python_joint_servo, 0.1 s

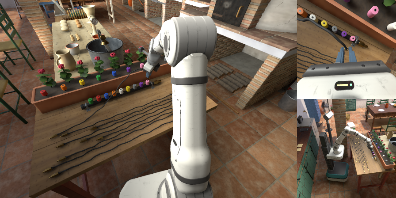R joints 6 26 94 13 40 -61, 682 -33 958, 34 11 -93, 69 -70 17, 13. Torso joints 413. Base. Camera 2 131 1446, 68 -16 -71, -23 -97 0
arm.servo_j([0.104, 0.461, 1.649, 0.219, 0.706, -1.056])
arm.gripper.move(0.013)
torso.move(0.413)
base.move(0.000, 0.000, 0.000)

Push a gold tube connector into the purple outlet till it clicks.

arm.servo_j([0.130, 0.493, 1.675, 0.520, 0.617, -1.168])
arm.gripper.move(0.000)
base.move(0.000, 0.000, -0.001)
